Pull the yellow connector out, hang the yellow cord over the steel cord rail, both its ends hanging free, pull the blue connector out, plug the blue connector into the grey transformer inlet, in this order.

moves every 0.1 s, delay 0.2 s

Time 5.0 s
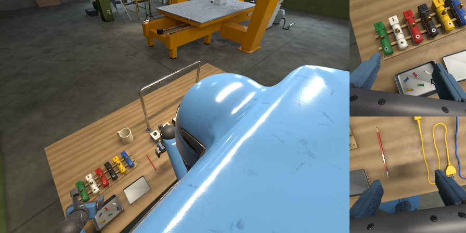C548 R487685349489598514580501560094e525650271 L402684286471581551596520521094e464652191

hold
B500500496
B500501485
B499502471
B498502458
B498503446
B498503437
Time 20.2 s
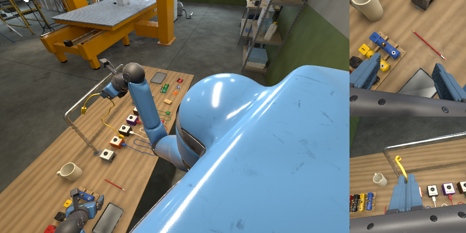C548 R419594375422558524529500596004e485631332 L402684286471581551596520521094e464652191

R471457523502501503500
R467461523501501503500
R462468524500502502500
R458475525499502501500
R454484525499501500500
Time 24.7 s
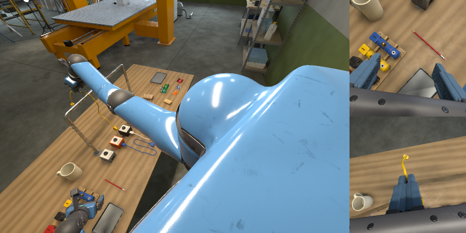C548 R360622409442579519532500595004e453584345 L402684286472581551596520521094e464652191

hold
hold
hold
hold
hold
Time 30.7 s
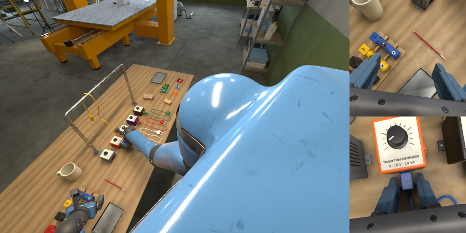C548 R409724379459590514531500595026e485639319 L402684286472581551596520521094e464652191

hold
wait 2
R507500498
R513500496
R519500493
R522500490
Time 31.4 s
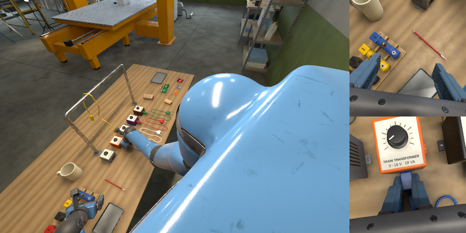C548 R411724378458590514531500595019e489640317 L403684285472581551596520521094e465652190

R518499486
R507498483
R496498475
R489499467
R486500464
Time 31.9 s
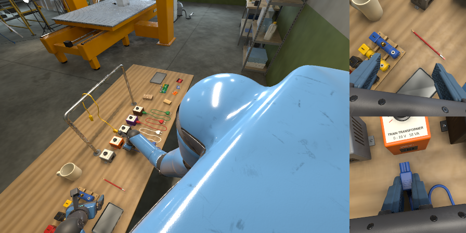C548 R415723370458590514532500595019e493645309 L402684286471581551596520521094e463652191

R487500464
R488500467
R488501473
R488501485
R489501496
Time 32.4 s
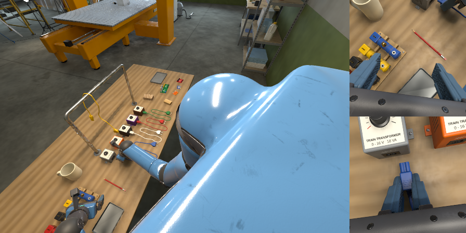C548 R410724353459590514532500595019e497648302 L402684286472581551596520521094e464652191

R492500501
hold
hold
hold
hold
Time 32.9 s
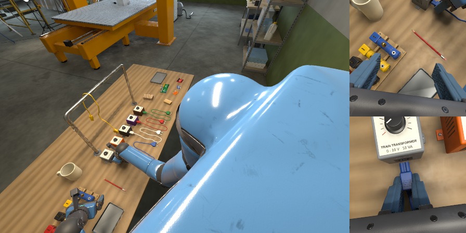C548 R406724351459590514531500595019e495647302 L403684286472581551596520521094e465652191

hold
R498501501
R496501502
R494500502
R492499502
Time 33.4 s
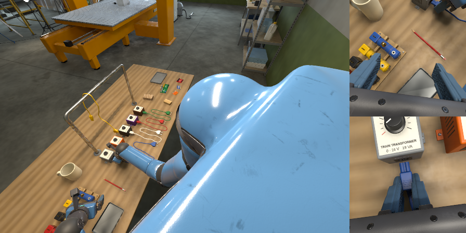C548 R405724351459590514531500595019e494647302 L402684286472581551596520521094e464652191

R491499503
R489500504
R486500505
R485499505
R486499505
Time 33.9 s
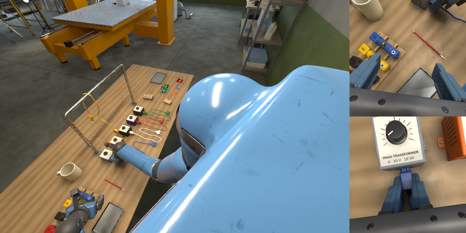C548 R401724353459590513531500595019e489645305 L402684286471581551596520521094e464652192

hold
R494499503
R498500501
R501500500
R502499499
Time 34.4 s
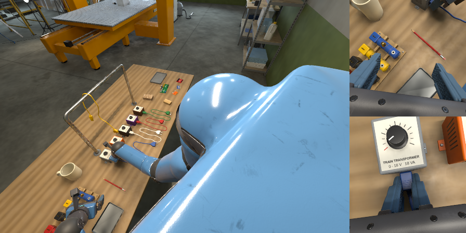C548 R400724353460591513532500595019e488644305 L402684286471581551596520521094e464652191

R502499499
hold
hold
R501499499
R500499500500500500521
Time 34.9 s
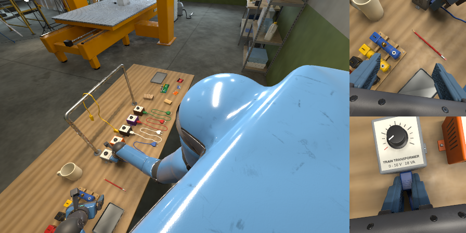C548 R401724353459590514532500595019e489645304 L402684286472581551596520521094e465652191

hold
hold
hold
hold
hold
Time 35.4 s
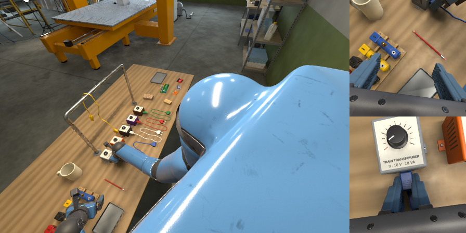C548 R401724353459590514532500595033e489645305 L402684286472581551596520521094e465652191

R501499499
R502491499
R505482498
R509475497
R512470496
